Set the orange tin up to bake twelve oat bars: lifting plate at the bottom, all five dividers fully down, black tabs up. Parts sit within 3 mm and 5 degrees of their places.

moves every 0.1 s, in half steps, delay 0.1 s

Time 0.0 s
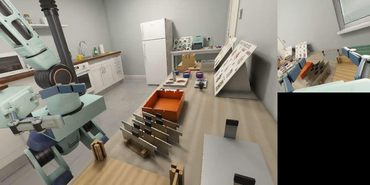C522 R456526320600507504504510401138e393439348

hold
B497502500
B490508500
B481517500
B473524500
B468528500
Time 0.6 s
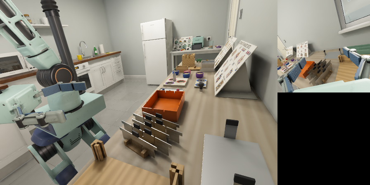C522 R454526327600507505504510401138e391439353

B465530500
B466529500
B470526500
B477521500
B485513500
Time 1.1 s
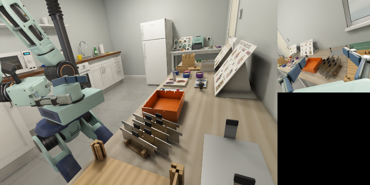C522 R446526350600507504503510401138e384439376

B494505500
hold
hold
hold
hold
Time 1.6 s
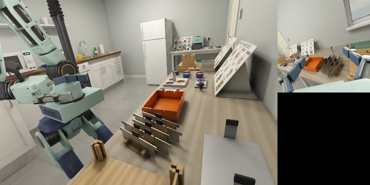C522 R445526352600507504503510401138e382439381

R512502500494496501460
R526504499486490503460
R538506498478484504460
R546508497472482503460
R551510498470480504460
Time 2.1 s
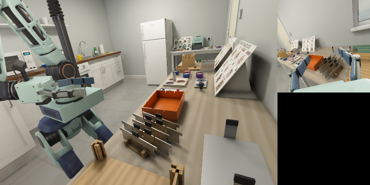C522 R452527352599510512513498401105e384440380

R551510498471480506460
R553508498469482506460
R553508500469482506460
R553510498471480506470
R550510496471480506500
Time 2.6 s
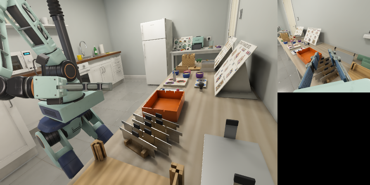C522 R468531352593523528535469412025e392440377

R551508498470480504500
R551508498468482504500
R553510498469482506500
R553510498471480506500
R553510498471480506500
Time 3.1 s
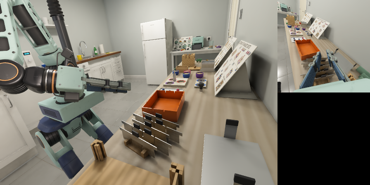C522 R482533351585537538553448433024e398440375

R550510496468482504500
R551508498468482504500
R551508498471480506500
R551510498471480506500
R550510496468480504500
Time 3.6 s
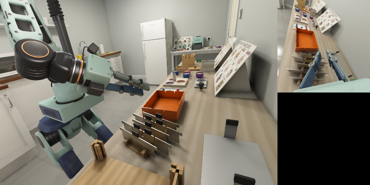C522 R495536350576551541565437459024e403441375

R552510496468480504500
R552510496471482506500
R551508498471482506500
R551508498468482504500
R550510496468480504500
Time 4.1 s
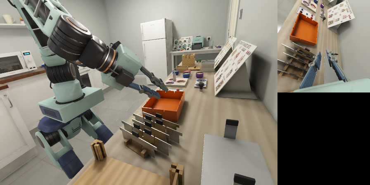C522 R509538349565566538574433492024e411443373

R550510496471480506500
R550510496471480506500
R550508496468480504500
R552508496468482504500
R553510498468482504500
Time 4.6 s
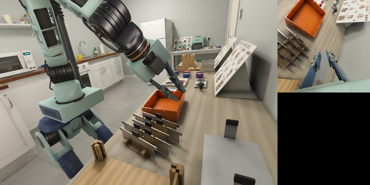C522 R523541348554579529575439526024e421445373

R552510496470480504500
R550508496471480506500
R550510496469480506500
R553510498468480504500
R552510496468480504500
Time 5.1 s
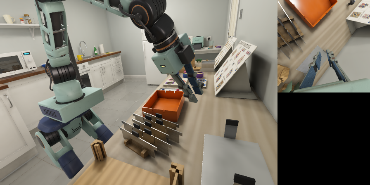C522 R538544347545588514570455556024e433449375

R552508496468480504500
R550508496470480504500
R550508496470480504500
R552510496468480504500
R552510496468482504500
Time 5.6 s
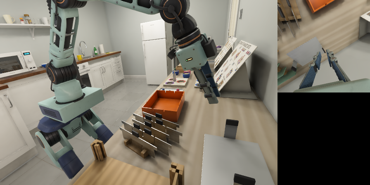C522 R553547345539592495556481581024e448456380

R550518496470482504500
R544526497472482503500
R530538498480488502500
R514540497
R504526499498498500500
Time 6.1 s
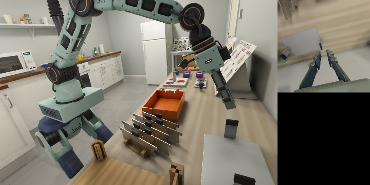C522 R563553344538591482545499589024e457461384

hold
R500500500
hold
hold
hold
R504518487498502500500
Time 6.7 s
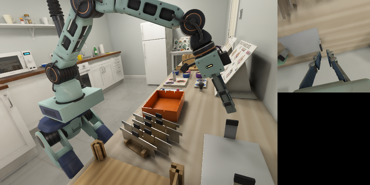C522 R563556344538591482544500590024e459463384

R508536478
R509546482
R503542493
R500540498
R500536500
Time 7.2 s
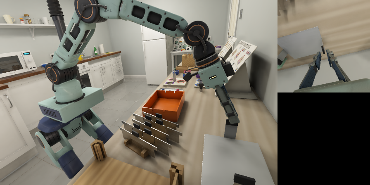C522 R565564341537591481545501589024e462468382

R500522500
hold
hold
R500500500
R500500500500500502476
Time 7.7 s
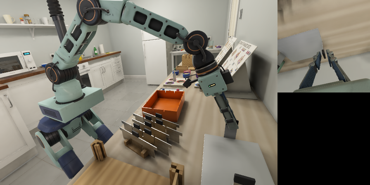C522 R565569341537591480545501589024e463469382

hold
hold
hold
hold
hold
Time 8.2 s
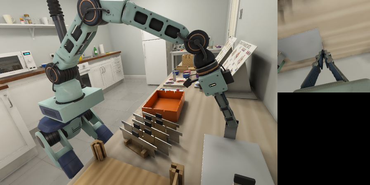C522 R565569341537591481545501589007e464470382

R500498500
R500480500
R500456500
R498428500
R498412502498500500500
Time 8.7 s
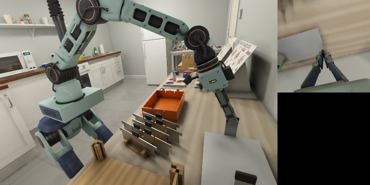C522 R565565341537591481545500589007e462468382

R496402511e475468509
R491408526
R480438553
R470474585
R464494597
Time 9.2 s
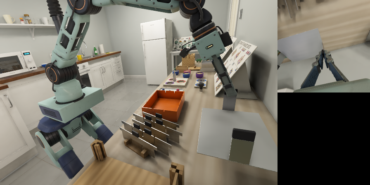C522 R562542347537591481545501589007e455458387

R463498599500498500500
R463500599
R463500599
R463500599
R465500599
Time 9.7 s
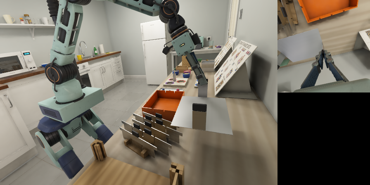C522 R552541374538590480545501589007e445446401

R465500599
R463500599500498502500
R463498599
R463498599
R465500599
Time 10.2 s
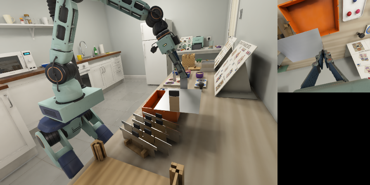C522 R542541402538590481544501590007e436441412

R465502599
R464508595500498500500
R468514586
R479524559
R488532531
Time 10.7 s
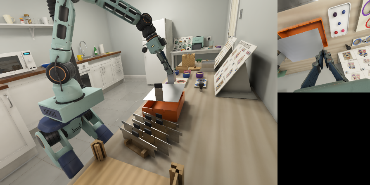C522 R533543428538590481543500590007e431439420

R494524511
hold
hold
hold
hold
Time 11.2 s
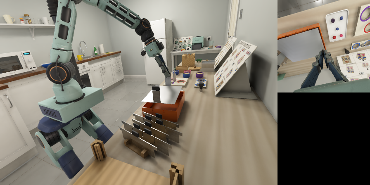C522 R531547432538591481543500590007e432440421

hold
hold
R502498498
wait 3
R500500500499502494500
R500502498500502488500
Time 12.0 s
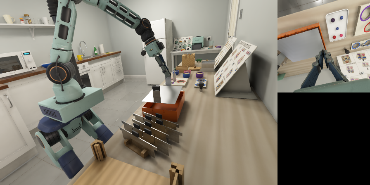C522 R531547432538591481543500590007e432440421

R500508498499502486500
R502514498500502490500
R502518502499500494500
R500518500
R498512498
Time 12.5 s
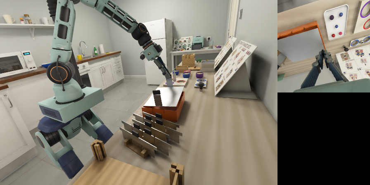C522 R532550431547586481544496590007e431439423

R497508496
R498512498495500503500
R501518504491500504500
R497514507493502504500
R493508507496502503500
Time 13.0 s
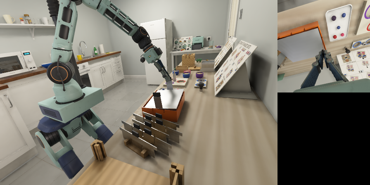C522 R532554432546586478544499590007e433440425

R496508503501500506500
R504514499504500511500
R509522496507500513500
R509528496506500509500
R505532497
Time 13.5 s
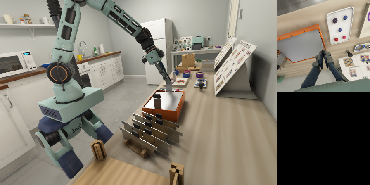C522 R532558432539590480544501590007e438442424

R502532498
R500530498500500500500
R500526500
R500520500
R500512500
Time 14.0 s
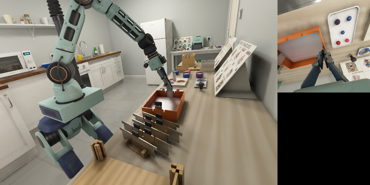C522 R533566431537591481544500590007e443445425

R500506500
hold
hold
R500502500502500498517
hold
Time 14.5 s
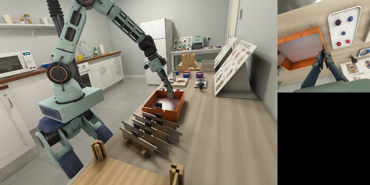C522 R533568431537591481544501590007e444446425

R500500500
hold
R500486500
R500462500
R496438493500496500519
